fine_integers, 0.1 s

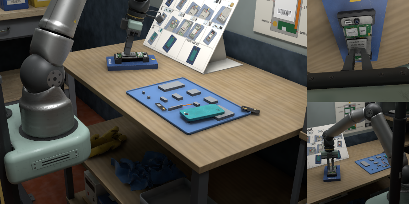R 446 264 58, -24 11 -96, -41 -91 0, 14. Camera -277 -1045 531, 49 77 -42, 84 -54 0
44606,26412,5848,-29944,6428,4047,1378

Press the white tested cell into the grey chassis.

44614,26414,4958,-29992,6454,4115,1381
